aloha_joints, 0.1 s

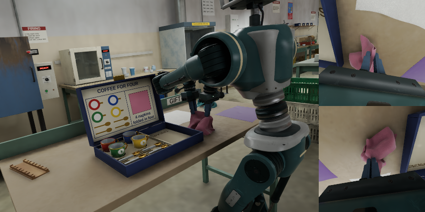R joints 95 27 -117 129 -113 71 -71, 330 -80 90, 19 0 -98, 3 100 0, 2. L joints 71 -2 -83 70 -100 94 71, 420 -80 89, -18 1 -98, -2 -100 -1, 11. Torso joints 419. Base. Camera -413 866 449, 74 -62 -24, -66 -75 -10
[1.247, -0.043, -1.454, 1.223, -1.754, 1.648, 1.233, 0.10, 1.659, 0.471, -2.040, 2.246, -1.980, 1.239, -1.248, 0.02, 0.419, 0.000, 0.000, 0.000]

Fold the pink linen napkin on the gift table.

[1.233, -0.101, -1.471, 1.146, -1.770, 1.619, 1.215, 0.05, 1.640, 0.522, -2.081, 2.259, -2.036, 1.217, -1.264, 0.05, 0.419, 0.000, 0.000, 0.000]
